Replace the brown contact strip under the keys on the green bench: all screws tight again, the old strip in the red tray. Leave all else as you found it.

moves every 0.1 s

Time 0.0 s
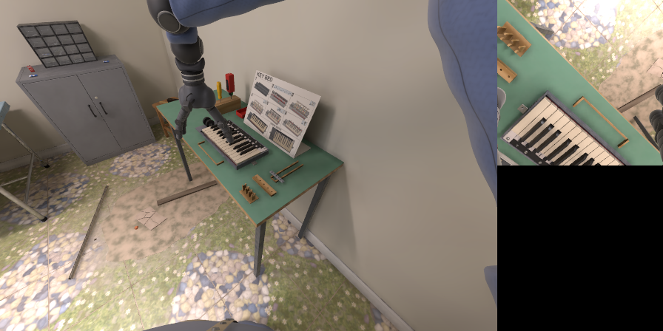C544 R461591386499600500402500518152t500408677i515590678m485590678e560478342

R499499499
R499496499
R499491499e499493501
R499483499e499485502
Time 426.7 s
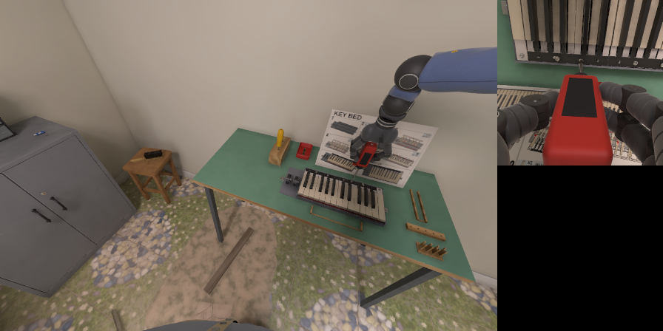C543 R622628402509598515408502540036t500470676i515528677m485528677e666509303

hold
R500507500
hold
R500507500
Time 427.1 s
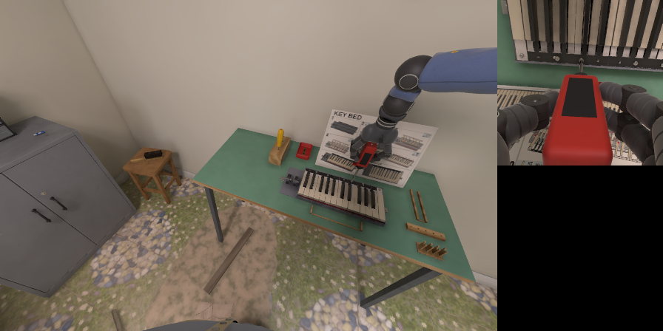C543 R622629402509598515408502540036t500470676i515528677m485528677e666509303

R500507500
hold
R499507500
hold
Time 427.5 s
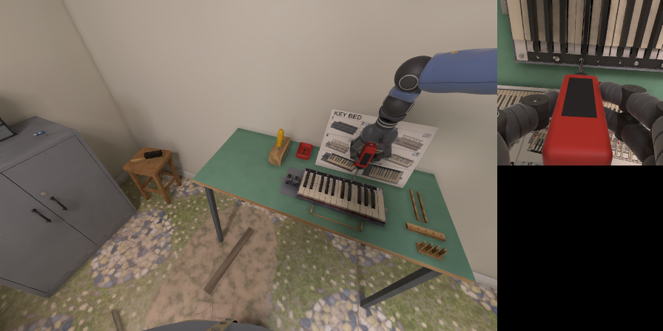C543 R622629402509598515408502540036t500470676i515528677m485528677e666509303

hold
R500507500
hold
hold
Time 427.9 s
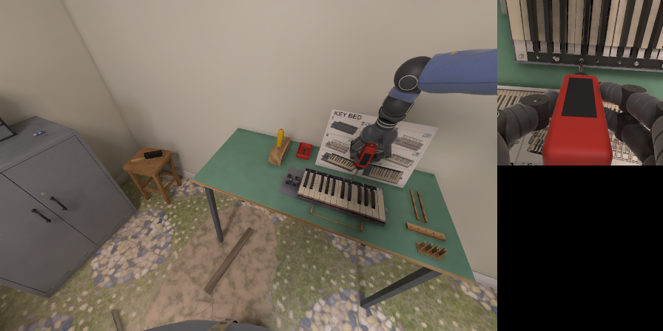C543 R622629402509598515408502540036t500470676i515528677m485528677e666510303

hold
hold
R499506499
R499506499
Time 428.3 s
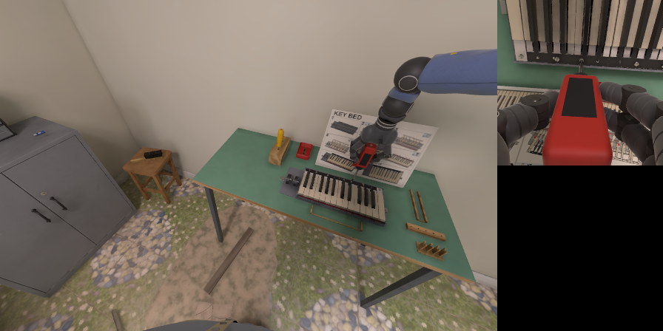C543 R622630402509598515408502540036t500470676i515528677m485528677e666510303

R500506500
R500506500
hold
R499506500
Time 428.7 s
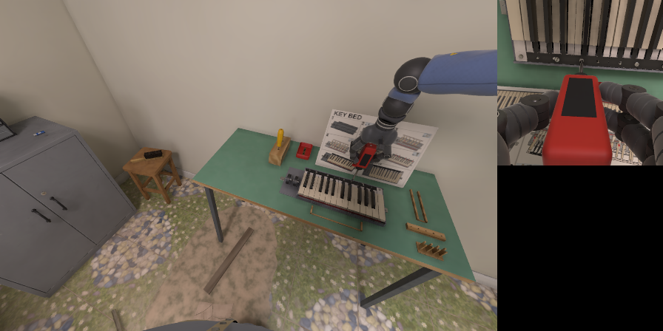C543 R622630402509598515408502540036t500470676i515528677m485528677e666510303

hold
hold
R500507500
hold
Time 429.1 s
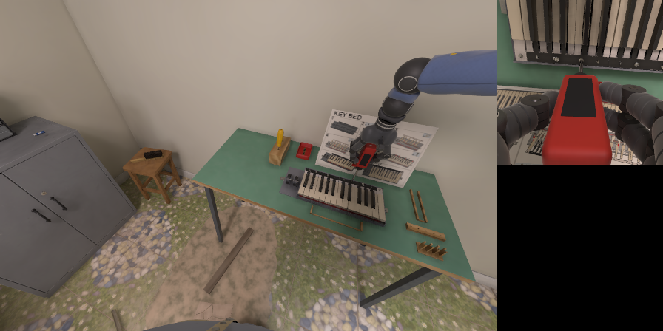C543 R622630402509598515408502539036t500470676i515527677m485528677e666510303

hold
hold
hold
hold
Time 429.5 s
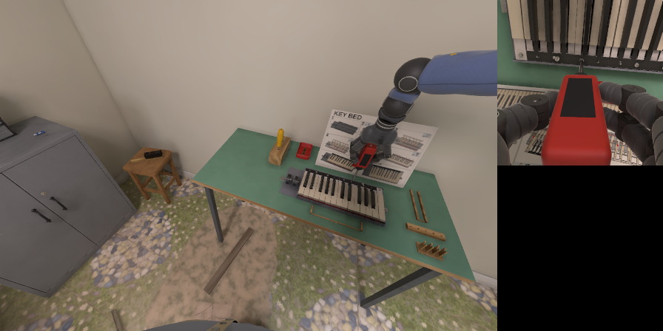C543 R622630402509598515408502538036t500470676i515527677m485528677e667510303

R499502499500499500500
R500497499500497500500e505499492
R501490499e504496491
R502484498e505495489
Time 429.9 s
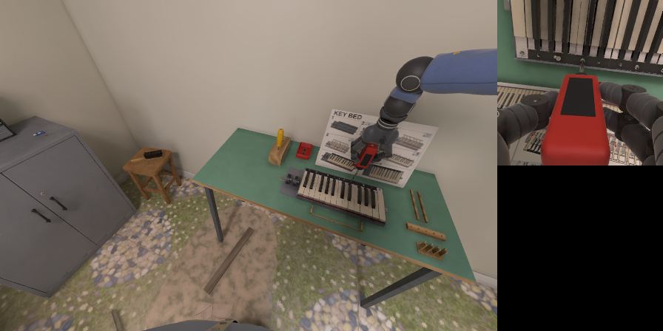C543 R622629401508598516406502535036t500470676i515528677m485528677e666508301

R507487494500502500500t500528489m500479493
R512496491500503500500
R514502491500503500500
R512504492500503500500
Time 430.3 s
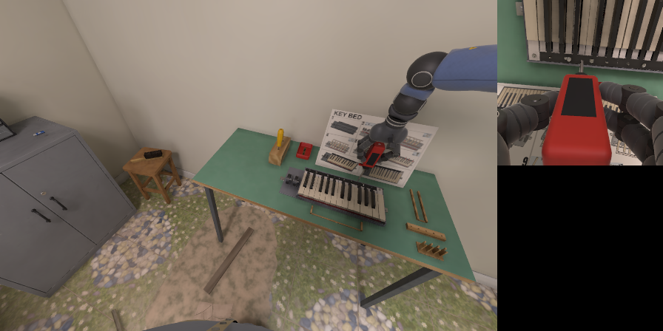C543 R628626399508598515408502539036t500470676i515528677m485528677e670508296

R506505496
R502506499
R499504500
hold
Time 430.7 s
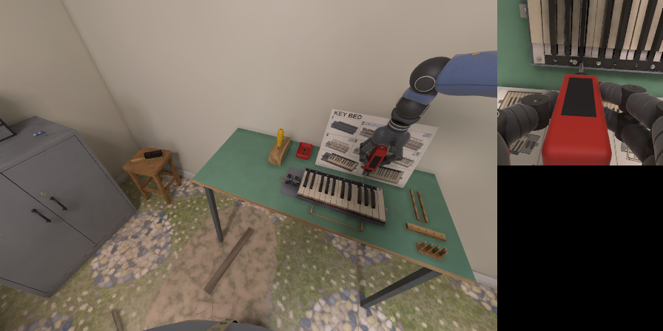C543 R630629397508598515408502540036t500470676i515528677m485528677e671510295

hold
R501498499
R502499499
R502499499
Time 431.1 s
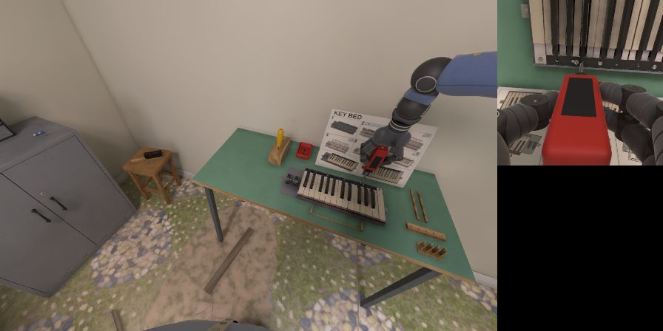C543 R631629397508598515408502540036t500470676i515528677m485528677e671510295

R502498500
R501497500
R501497499
R501498499
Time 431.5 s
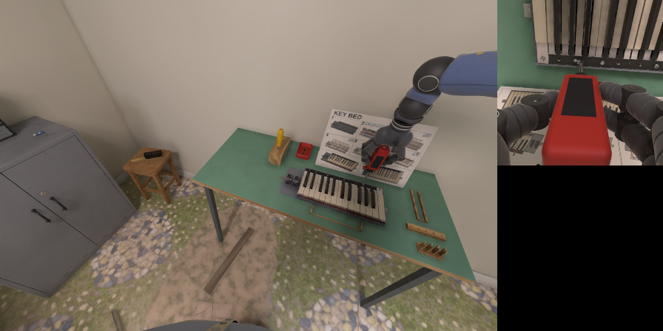C543 R632628397508598515408502540036t500470676i515528677m485528677e672510294

R501498499
R501498499
R501498500
R501499500
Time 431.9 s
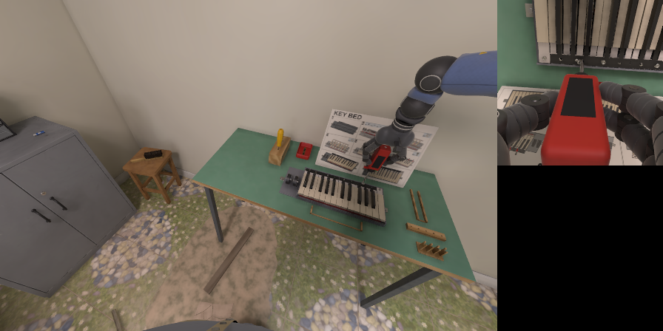C543 R633628397508598515408501540036t500470676i515528677m485528677e672510293

hold
hold
hold
R498499500
R498499501e501499498
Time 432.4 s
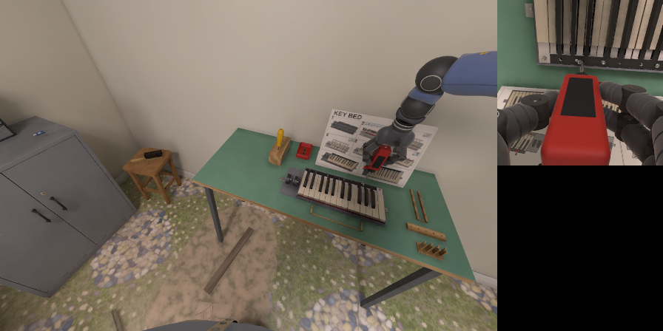C543 R632628397508598515408501540036t500470676i515528677m485528677e672511293

R498499501
R498499501
R498500501
R498500501
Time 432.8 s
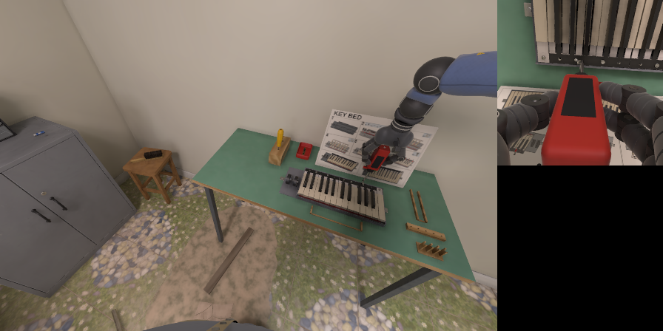C543 R632629397508598515408501540036t500470676i515528677m485528677e672510294

R499501501
hold
R499500500
hold
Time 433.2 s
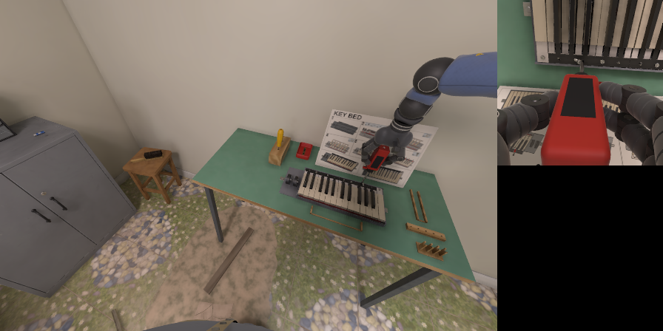C543 R632629398508598515408501540036t500470676i515528677m485528677e672510294

hold
hold
R499499500
R498498500
R497498501
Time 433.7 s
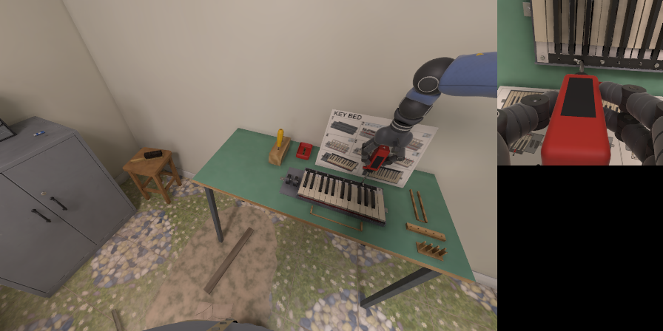C543 R632629397508598515408501540036t500470676i515528677m485528677e671510294

R497499502
R497499502
R497499502
hold
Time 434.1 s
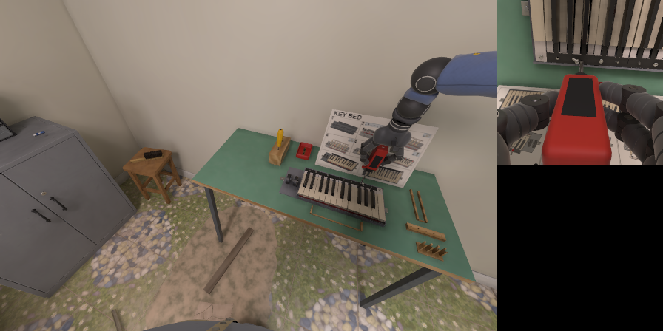C543 R631629398508598515408502540036t500470676i515528677m485528677e671510295

R499500501
hold
hold
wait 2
R499498501
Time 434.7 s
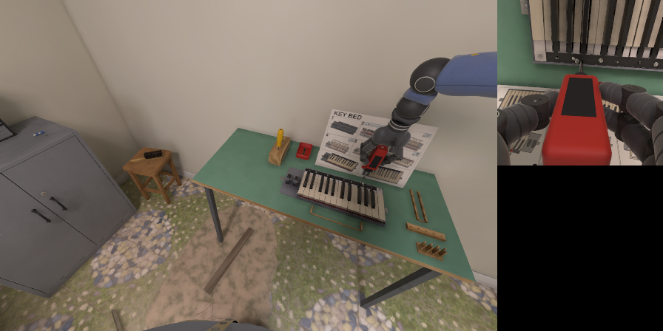C543 R631629399508598515408502540036t500470676i515528677m485528677e671510296

R500498500
hold
R500498499
R500498499
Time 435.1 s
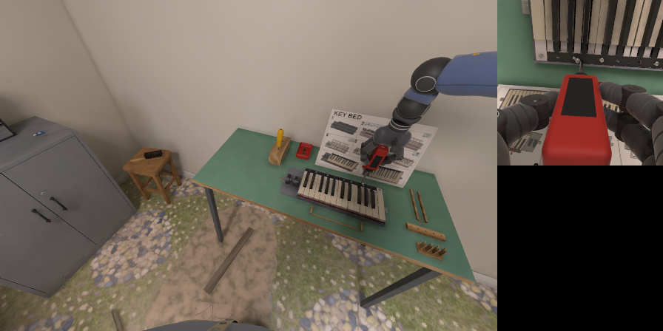C543 R632629398508598515408502540036t500470676i515528677m485528677e671510295

R500497499
R500497499
R500497499
R500497499
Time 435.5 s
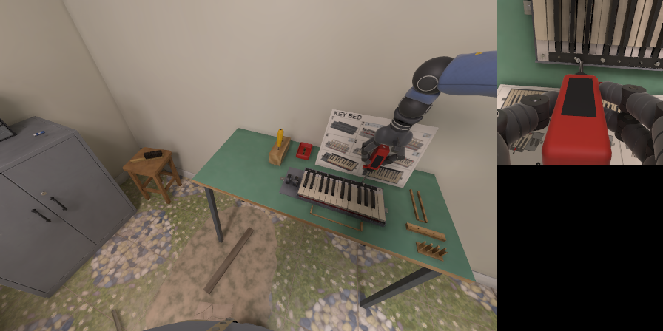C543 R632629398508598515408502540036t500470676i515528677m485528677e671510295

R500497499
R500497499
R501497499
hold
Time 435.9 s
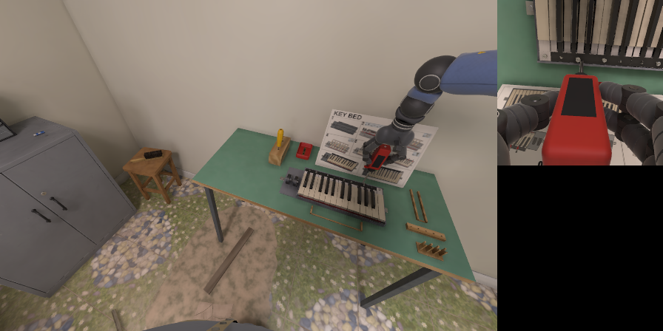C543 R633628398508598515408502540036t500470676i515528677m485528677e672510294

R500498499
R500498499
hold
hold
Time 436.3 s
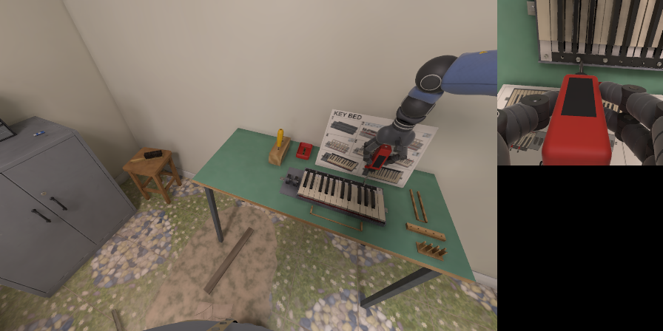C543 R633628397508598515408502540036t500470676i515528677m485528677e672510293

hold
R499499499
hold
hold
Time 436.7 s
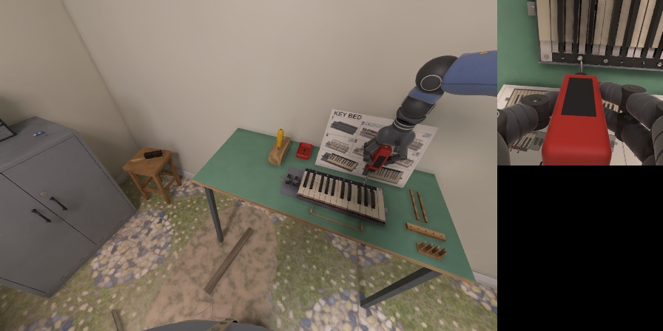C543 R633628397508598515408502540036t500470676i515528677m485528677e672510293

R500498500
R500498499
hold
hold
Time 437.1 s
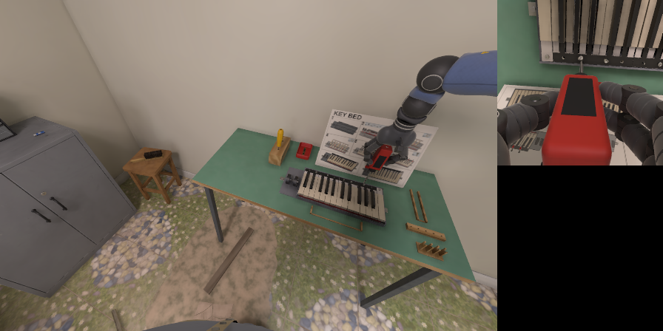C543 R634628397508598515408502540036t500470676i515528677m485528677e672510293

R500499500
R500499499
hold
hold
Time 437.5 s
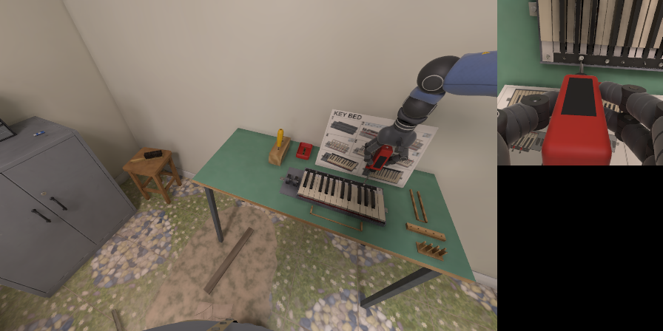C543 R634628397508598515408502540036t500470676i515528677m485528677e672510293

hold
R499494500
R499491500
R497491497
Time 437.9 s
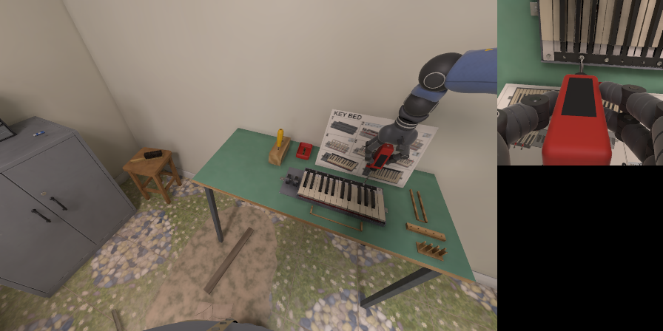C543 R634626396508598515408502540036t500470676i515528677m485528677e672510292

R494494494
R493497492e504499491
R492500492
R494504495
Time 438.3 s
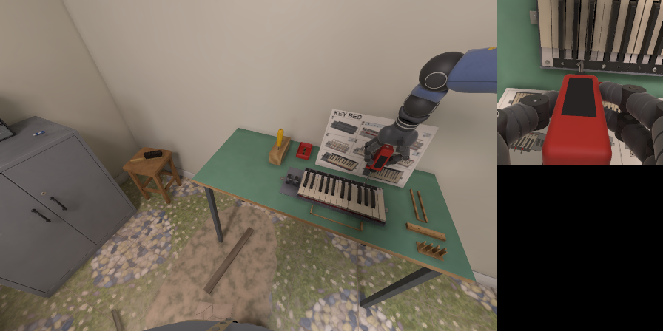C543 R631625393509598516408502540036t500470676i515528677m485528677e673508291

R497507498
R499508500
R499507500
R499504500
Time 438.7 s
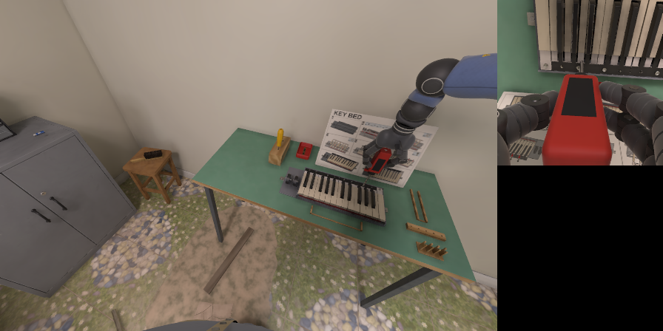C543 R631629393508598515408502540036t500470676i515528677m485528677e673510291

hold
hold
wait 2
R498498502
R497498503
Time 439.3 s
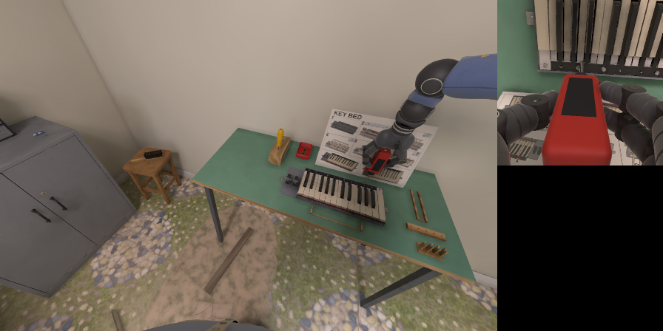C543 R631629394508598515408502540036t500470676i515528677m485528677e673510292

R497498504
R498499504
hold
hold
hold
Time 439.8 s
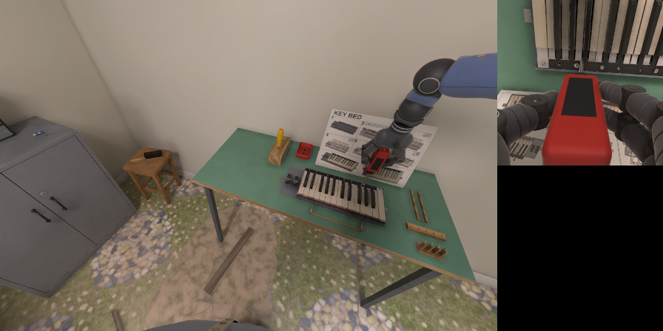C543 R631629395508598515408502540036t500470676i515528677m485528677e672510293

R500498500
R502498501
R503498501
R502498501
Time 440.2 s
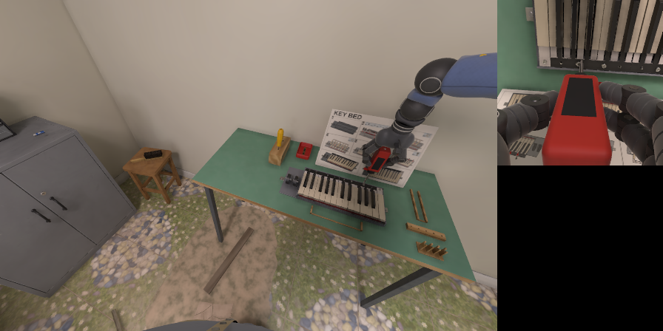C543 R632629395508598515408502540036t500470676i515528677m485528677e672510293

R502497501
R501497501
R501497501
R502498501
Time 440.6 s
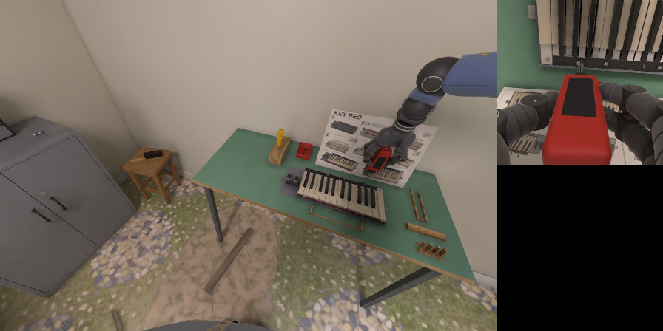C543 R633628396508598515408502540036t500470676i515528677m485528677e673510292

R502498501
R502498501t500529489i500480494m500480494
R501498501
hold
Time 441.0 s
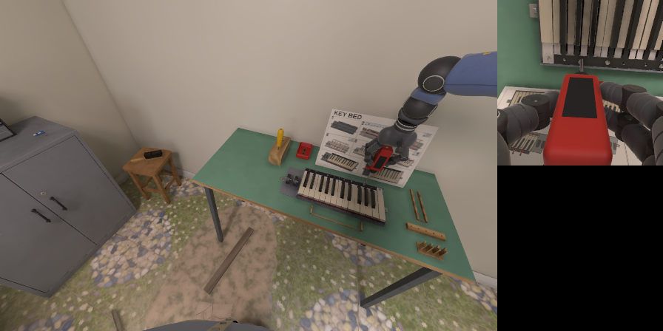C543 R634628396508599515408501540036t500470676i515528677m485529678e673510292

R498498500
R496497499500500499500
R496494499
R498490500e502496494
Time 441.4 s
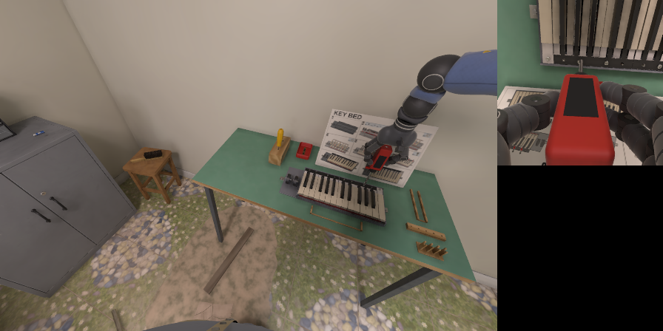C543 R633627396509598515408502540036t500471676i515529678m485529678e672510292

R502490501i500478493m500478493
R504492502
R503495501
R501497501
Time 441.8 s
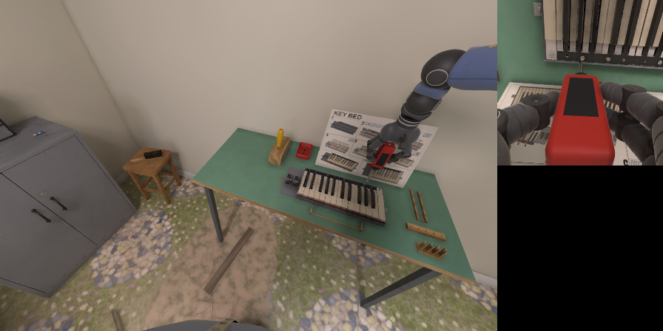C543 R635624396509598515408502540036t500471676i515529678m485529678e672508292

hold
hold
R499503499500500501500
R499507499501500502500
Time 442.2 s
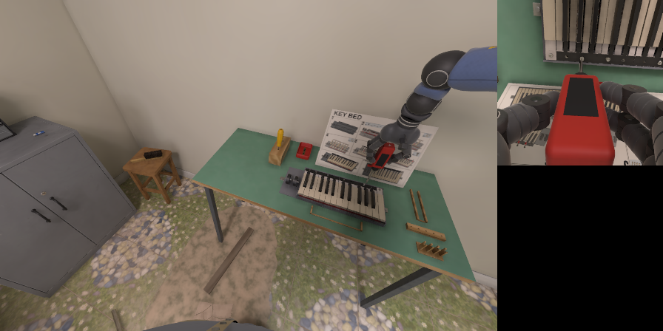C543 R635626396508599515408501540036t500471676i515529678m485529678e673509291

R499507500
R499506500
R498505500
R498505500
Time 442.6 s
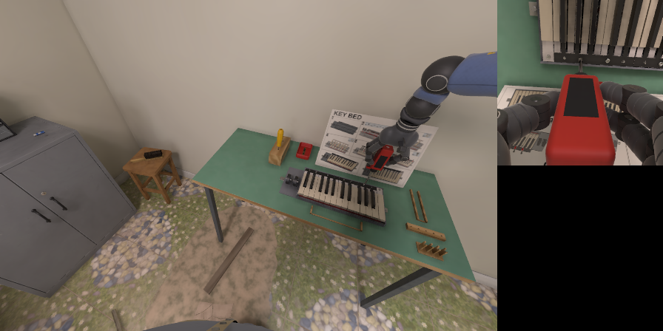C543 R635628397507598516408500540036t500471676i515529678m485529678e674511291

R499507500
R500508500
R500508500
R500508500
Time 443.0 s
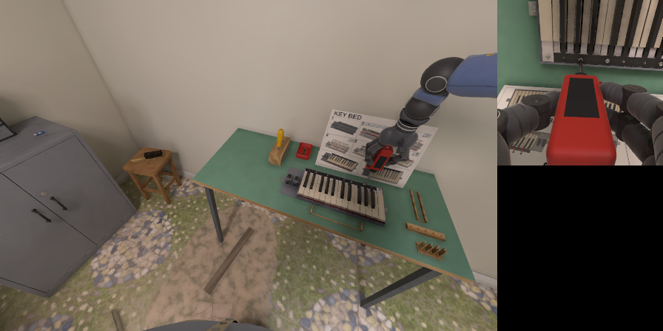C543 R635628397507598516408500540036t500471676i515529678m485529678e674511292

R500508500
hold
R500508500
hold
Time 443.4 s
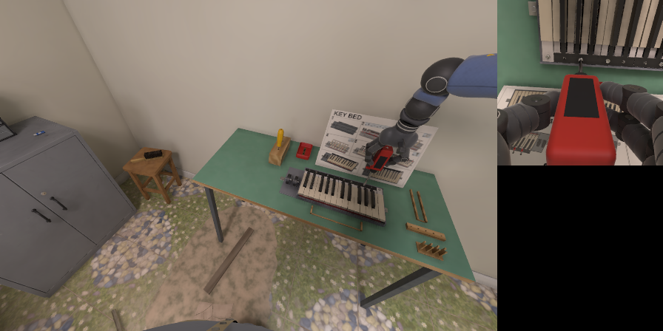C543 R635629397507598516408500540036t500471676i515529678m485529678e674511291

R499508500
hold
hold
R500508500
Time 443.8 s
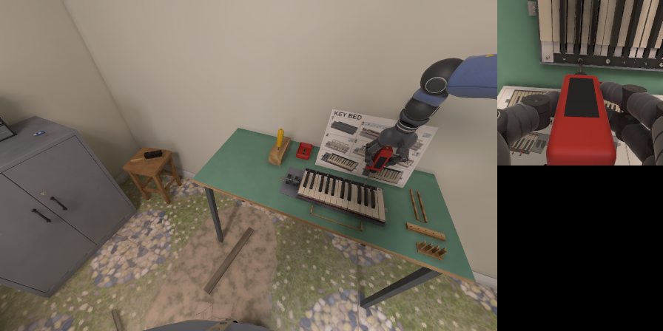C543 R635629397507598516408500540036t500471676i515529678m485529678e674512291

hold
hold
hold
R499507500
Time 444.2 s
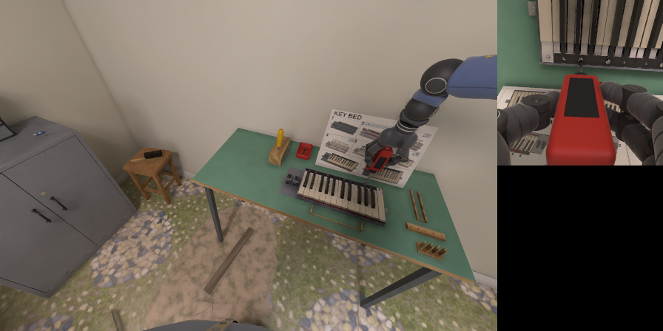C543 R635629397507598516408500540036t500471676i515529678m485529678e674512291

R499507500
Re505511497
Re507515496
hold
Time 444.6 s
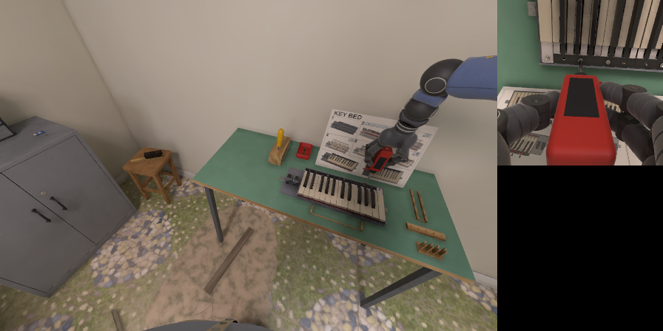C543 R635630397507598516408500540036t500471676i515529678m485529678e675514291

R500507500e506512496
hold
hold
hold
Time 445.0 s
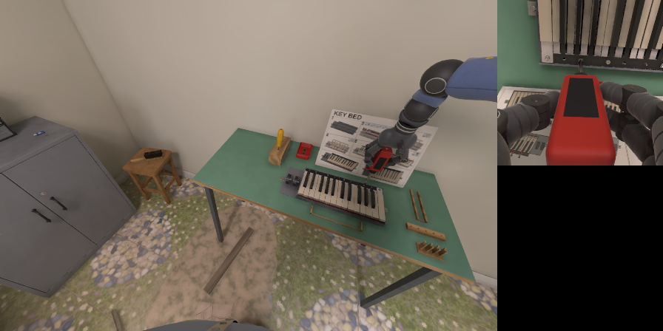C543 R635630397507598516408500539036t500471676i515528678m485529678e675516291

hold
R499507500
hold
hold
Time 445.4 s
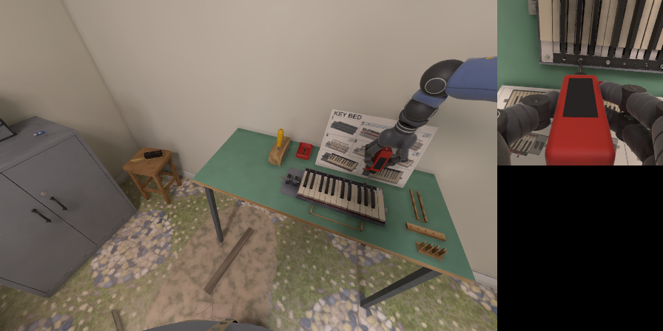C543 R635630397507598516408500538036t500471676i515528677m485529678e676516291

hold
R500507500
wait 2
R500501500499499500500
R499494501499497500500
R495482504
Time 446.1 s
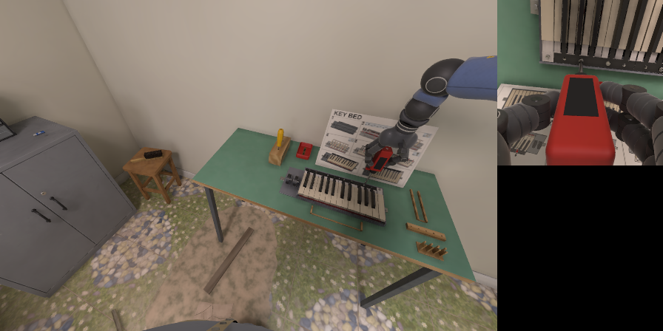C543 R635629396506599516406500535036t500471676i515529678m485529678e675515291

R489470509
R476469518e488484512
R466473528e480484524
R461479533500501500500e475487531
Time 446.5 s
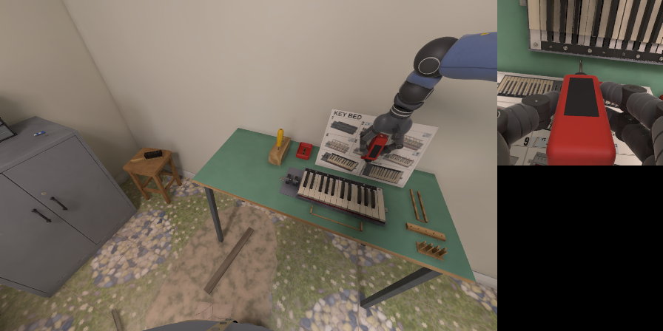C543 R626617404506599516407500536036t500471676i515529678m485529678e668508298

R461484534500502500500e475491531
R460488535e473494532
R459492535501501500500e472497532
R459495535501501500500e471500532
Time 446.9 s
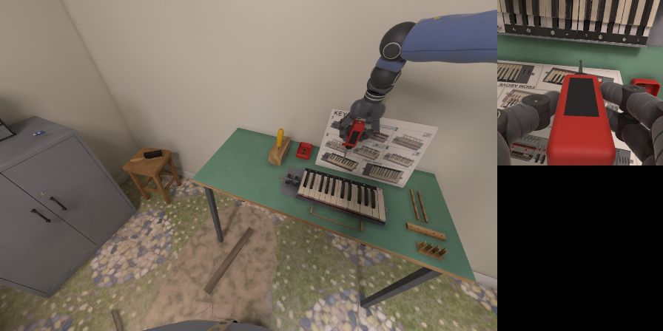C543 R608612419506599516407500538036t500471676i515529678m485529678e653504315

R459497535501501500500e470501532
R458500535501501500500e468503532
R458500535501501500500e467504530
R458500535501501500500e466506529
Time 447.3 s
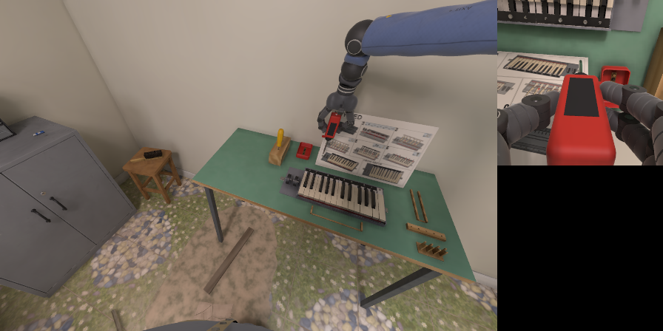C543 R590612435506599515408500539036t500471676i515529678m485529678e636504331

R458499535501501500500e464505528
R458498535501501500500e463506526
R458499535501501499500e460507525
R458499535502501499500e459508524
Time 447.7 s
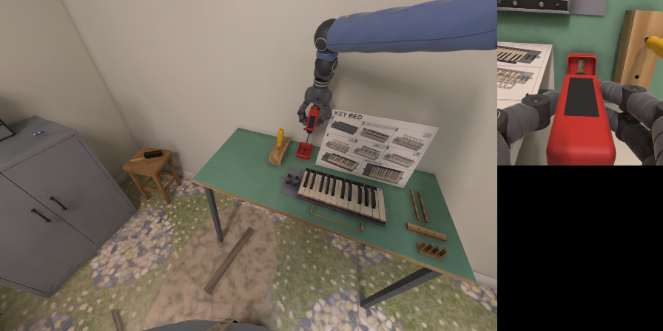C543 R571613450507599515409500541036t500471676i515529678m485529678e615507344

R459499534502501500500e458509523
R459500534501501500500e454509521
R460500533501501500500
R467501528
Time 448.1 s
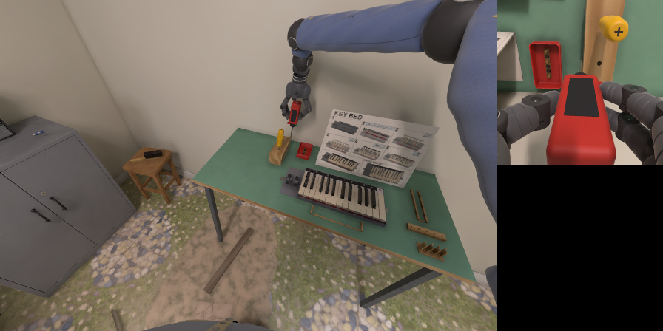C543 R553613465506599515410499543036t500471676i515529678m485529678e591512355

R477503520501501499500
R489501510
hold
R500498499
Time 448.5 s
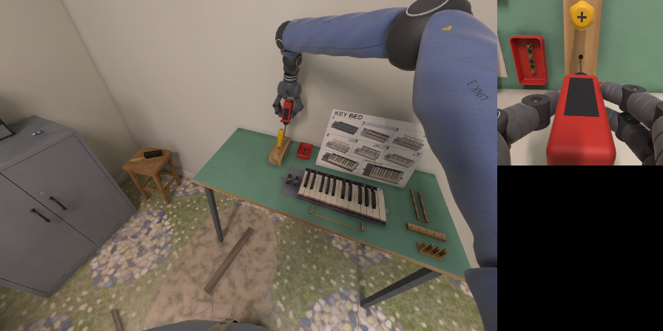C543 R547615471507599515410500543036t500471676i515529678m485529678e581515358

R499498499501500500500
R498499499
R498505499500498500500
R499512499500497500500
